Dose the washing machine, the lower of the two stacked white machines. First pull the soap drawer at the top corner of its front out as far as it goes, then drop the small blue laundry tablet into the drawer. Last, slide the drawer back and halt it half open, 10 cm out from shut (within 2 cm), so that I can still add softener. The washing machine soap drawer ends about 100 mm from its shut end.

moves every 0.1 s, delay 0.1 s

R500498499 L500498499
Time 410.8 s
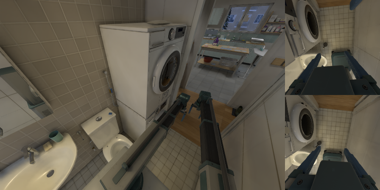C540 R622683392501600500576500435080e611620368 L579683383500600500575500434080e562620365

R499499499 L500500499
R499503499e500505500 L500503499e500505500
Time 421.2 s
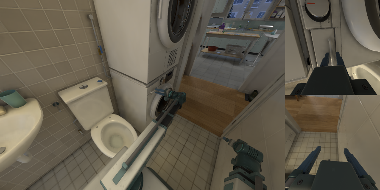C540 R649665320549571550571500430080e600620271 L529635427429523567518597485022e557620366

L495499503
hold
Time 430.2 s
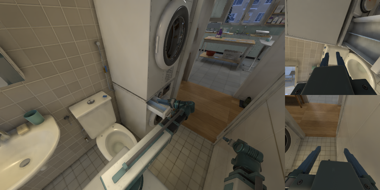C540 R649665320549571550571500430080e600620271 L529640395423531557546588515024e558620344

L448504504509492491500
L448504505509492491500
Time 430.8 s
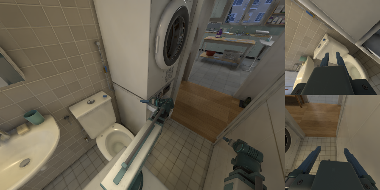C540 R649665320549571550571500430080e600620271 L494644399421537549558570541024e530620348

L450505510510492491530
L450505512510491491500
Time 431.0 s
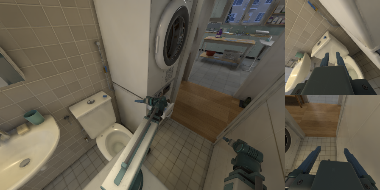C540 R649665320549571550571500430080e600620271 L483645401421539546560562550024e521620350

L450505515510490491500
L451505517510490491500
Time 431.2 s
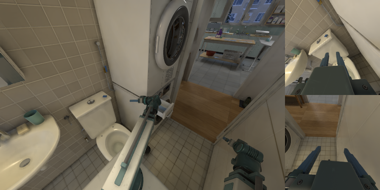C540 R649665320549571550571500430080e600620271 L475646403420541545561556556024e512620354

L452505519510491491500
L453505521511491492500
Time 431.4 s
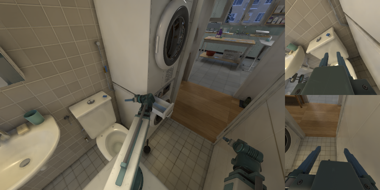C540 R649665320549571550571500430080e601620271 L461648408420544541559545567035e504620359

L454505522510490492500
L455505524510490492500
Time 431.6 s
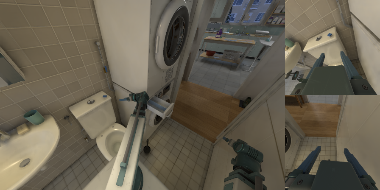C540 R649665320549571550571500430080e601620271 L453649411420546539557538573054e496620364

L456506526510490492500
L457505526510489492500
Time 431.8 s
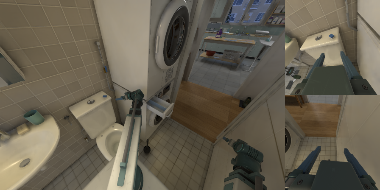C540 R649665320549571550571500430080e601620271 L440651418420548536552526581054e488620371

L458505527510489492500
L462505525510490493500
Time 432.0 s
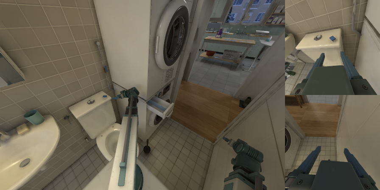C540 R649665320549571550571500430080e601620271 L433652423420550534548519585054e480620379

L467503521508492494500
L477502515506494496500
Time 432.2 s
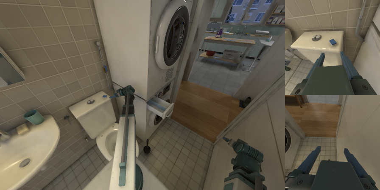C540 R649665320549571550571500430080e601620271 L422654430421553531540507591054e473620386

L486500509504496498500
L494499503
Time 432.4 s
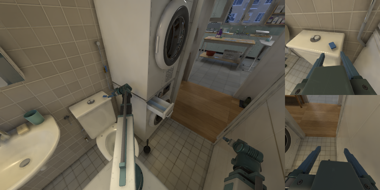C540 R650665320549571550571500430080e601620271 L417655434421555529536502593054e468620391

L498499500
hold
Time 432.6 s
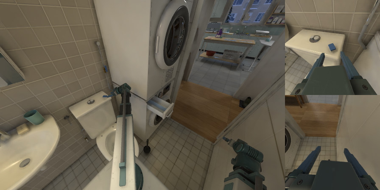C540 R649665320549571550571500430080e601620271 L415655435421555529534500594054e466620392

hold
L498501500500498499500
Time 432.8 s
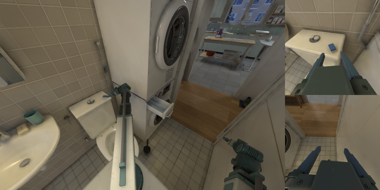C540 R649665320550571550571500430080e601620271 L415655435421555529534500594054e466620392

L494504502500495497500
L489507504499491495500
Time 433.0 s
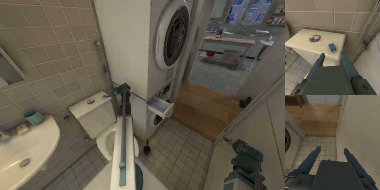C540 R649665320549571550571500430080e601620271 L414656435422556527532500595054e466620393

L485510506498488494500
L482512507498487492500
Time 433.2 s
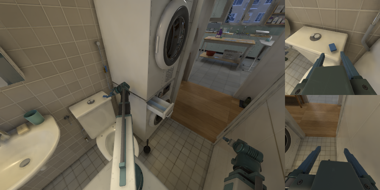C540 R649665320549571550571500430080e601620271 L411658437422559520525500597054e464620397

L481513506499488492500
L480510504499493493500
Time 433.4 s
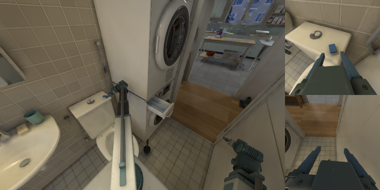C540 R649665320549571550571500430080e601620271 L407661438424564512515500599054e459620405

L480507502499497495500
L484505501500499496500
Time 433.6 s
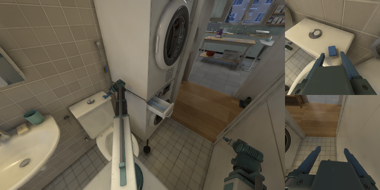C540 R649665320549571550571500430080e601620271 L404663439426567509511500599054e454620409

L489503501
L495500499500500499500
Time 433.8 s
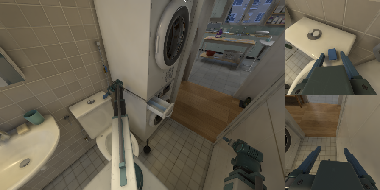C540 R650665320549571550571500430080e601620271 L400664440429570508510500599054e449620411

hold
hold
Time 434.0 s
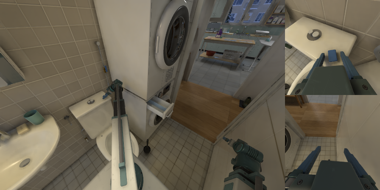C540 R649665320550571550571500430080e601620271 L399665440429570507510500599054e448620411

L500498499500500500466
hold
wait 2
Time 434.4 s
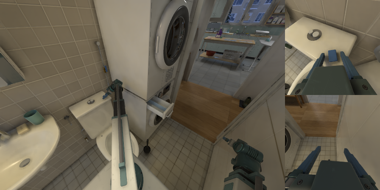C540 R649665320550571550571500430080e601620271 L399665440429570507510500599053e448620411

hold
hold
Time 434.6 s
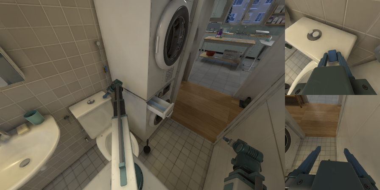C540 R649665320550571550571500430080e601620271 L399665440429570507510500599033e448620411

hold
hold
hold
L500498499500500500490
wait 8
L501498499
hold
hold
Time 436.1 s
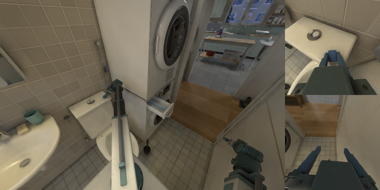C540 R649665320550571550571500430080e601620271 L399664440429570507510500599027e448620411

hold
L503495499501503502500
L509491498501505505500
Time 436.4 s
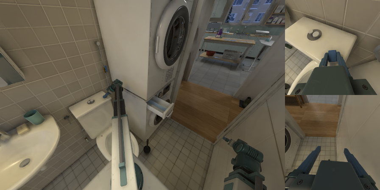C540 R649665320550571550571500430080e601620271 L399664440429570507510500599027e448620411

L519486493502508508500
L529483489502510509500
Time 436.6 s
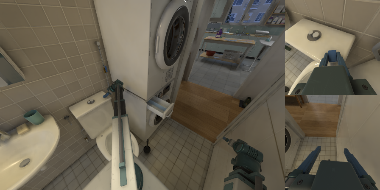C540 R650665320550571550571500430080e601620271 L401663440427568510514500599027e451620408

L538487481501510507500
L542493474500508503500
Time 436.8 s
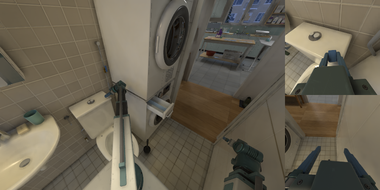C540 R650665320550571550571500430080e601620271 L407660437424562517522499598027e458620402

L543497471501507501500
L543499471501506500500
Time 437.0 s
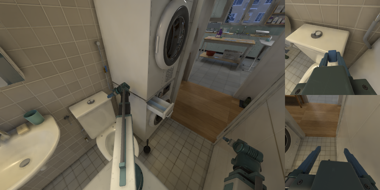C540 R649665320550571550571500430080e601620271 L414658433423561521527500596027e466620393

L544499472500505500500
L545499474500505500500
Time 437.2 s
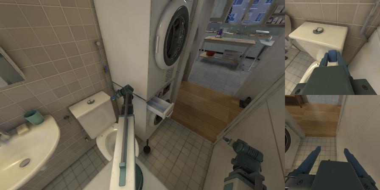C540 R649665320550571550571500430080e601620271 L426658426425560526533499595027e474620384

L546499475500505500500
L546499476500505500500
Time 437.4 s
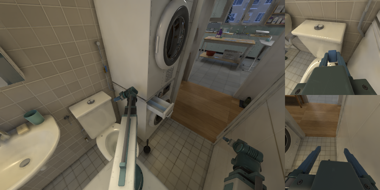C540 R649665320550571550571500430080e601620271 L436658420426560529536499593027e481620377

L547500477500505500500
L548501478499505499500
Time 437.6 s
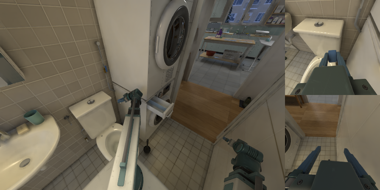C540 R649665320550571550571500430080e600620271 L446658415427560532540500592027e489620370

L549502480499505498500
L549502481499504498500
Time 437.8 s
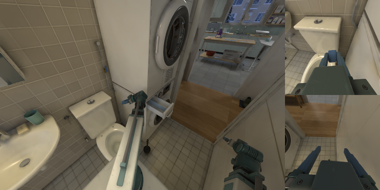C540 R649665320550571550571500430080e600620271 L457658410428560535544500590027e497620364

L549502483499504499500
L549501484500504499500
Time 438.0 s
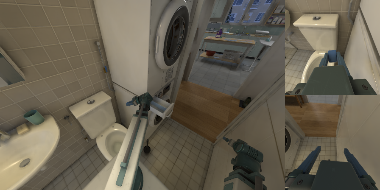C540 R649665320550571550571500430080e600620271 L468659406430561537547500589027e504620359

L550499486500504500500
L550498488500504500500
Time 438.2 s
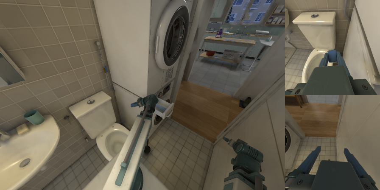C540 R649665320550571550571500430080e600620271 L479659402432562539549500587027e512620355

L552498492500504501500
L552498496501504501500
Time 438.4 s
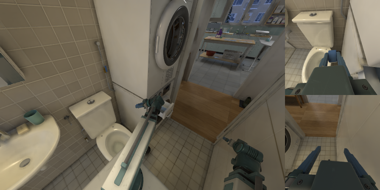C540 R649665320550571550571500430080e600620271 L490659399432561541552500585027e520620351

L552498501501504500500
L552499505500504500500
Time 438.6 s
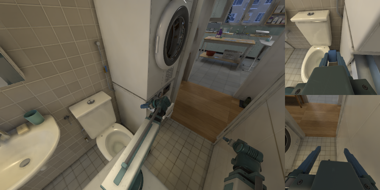C540 R649665320550571550571500430080e600620271 L498658398433561543554500584027e529620350

L552501510499504499500
L550502514499505499500
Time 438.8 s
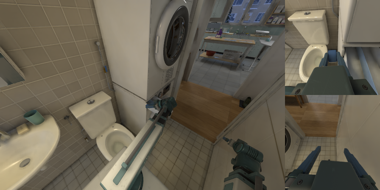C540 R649665320550571550571500430080e600620271 L510658399434560545557500582027e539620351

L547501517500506499500
L542503516499506498500
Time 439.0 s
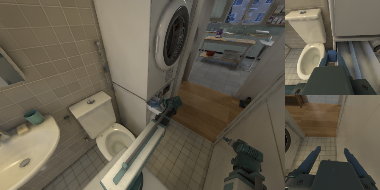C540 R649665320550571550571500430080e600620271 L521659401436561547559500581027e548620354

L528512510495505494500
L514520503492504490500
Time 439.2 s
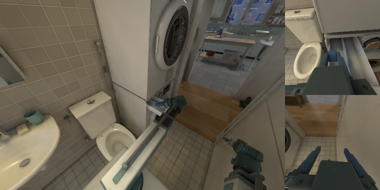C540 R649665320549571550571500430080e600620271 L532659405439562550563500578027e555620356

L505523499490503488500
L502522498490502488500
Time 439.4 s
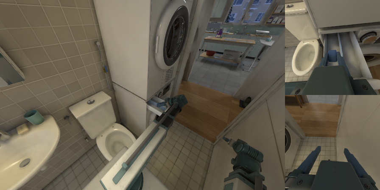C540 R649665320549571550571500430080e600620271 L537664407445569547566500575027e555620359

L502520497490501488500
L502517497491500489500
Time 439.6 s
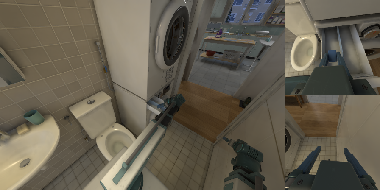C540 R649665320549571550571500430080e600620271 L538669407453577542567500574027e552620361

L501511498493500492500
L501506498496500495500
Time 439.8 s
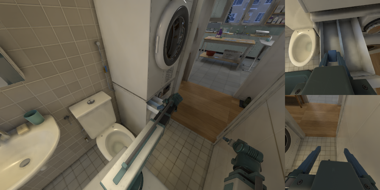C540 R649665320549571550571500430080e600620271 L539673406460584537567500574027e549620363

L501502498
L500500499499500499500
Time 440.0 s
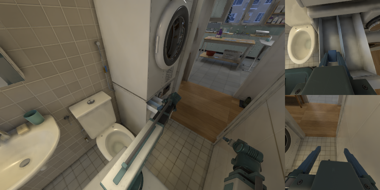C540 R649665320549571550571500430080e600620271 L539675406463587534567500574027e547620365

hold
hold
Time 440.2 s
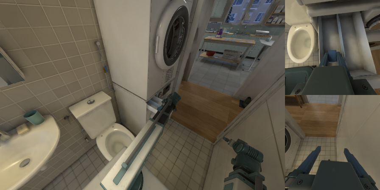C540 R649665320549571550571500430080e600620271 L539675406464587533567500574027e547620365

L500498499501500500510
L500498499501500500508
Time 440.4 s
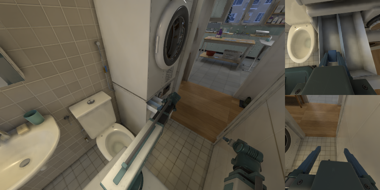C540 R649665320549571550571500430080e600620271 L539675406464587533567500574027e547620365

L499499499500500500500
hold
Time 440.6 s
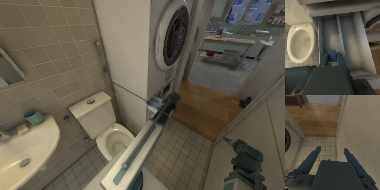C540 R649665320549571550571500430080e600620271 L539675406464587533567499574027e547620365

hold
hold
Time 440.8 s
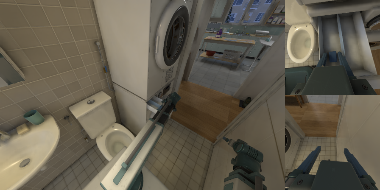C540 R649665320549571550571500430080e600620271 L539675406464587533567500574037e547620365

L500498500
L499496500502500502500
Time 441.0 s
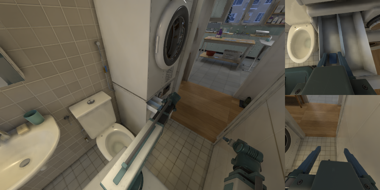C540 R649665320549571550571500430080e600620271 L539675406464587533567500574035e547620365

L499492500504500504500
L498487500507500508500
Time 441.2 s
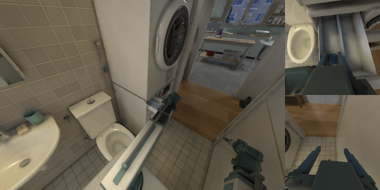C540 R649665320549571550571500430080e600620271 L539675406463586534567500574035e547620365

L497482501509500511500
L498477501511500512500
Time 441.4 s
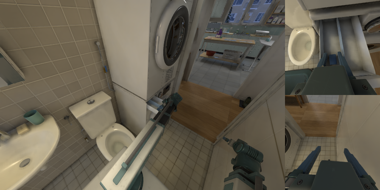C540 R649665320549571550571500430080e600620271 L539672406458583538567500574035e549620363

L501475498511500512500
L512475490510500511500
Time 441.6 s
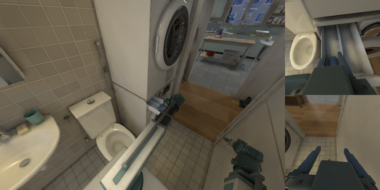C540 R649665320549571550571500430080e600620271 L538669406453577543567500574035e553620360

L523477483509499510500
L531484477506499507500
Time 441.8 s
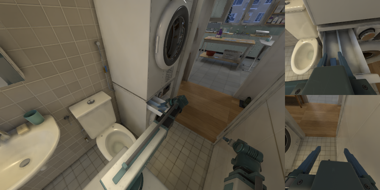C540 R649665320550571550571500430080e600620271 L541663405445567550567500574035e558620355

L536493474
L539499472500499500500
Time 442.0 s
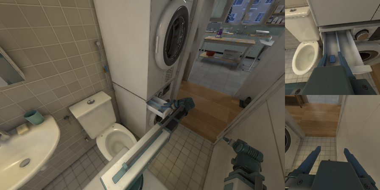C540 R649665320549571550571500430080e600620271 L545660401442562552567500574035e565620350

L537505474498498497500
L524514483494499493500
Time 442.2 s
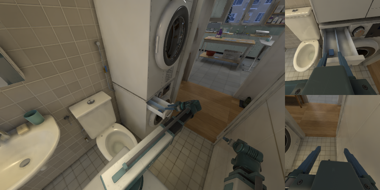C540 R649665320549571550571500430080e600620271 L556659394441561552566500575035e573620346

L509521492491500490500
L501522497490500489500
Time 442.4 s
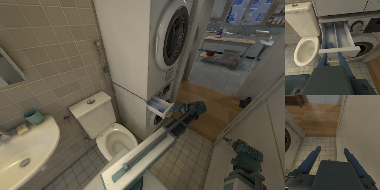C540 R649665320549571550571500430080e600620271 L562662390443566549566500575035e577620344

L500518499492500490500
L500512500494500493500
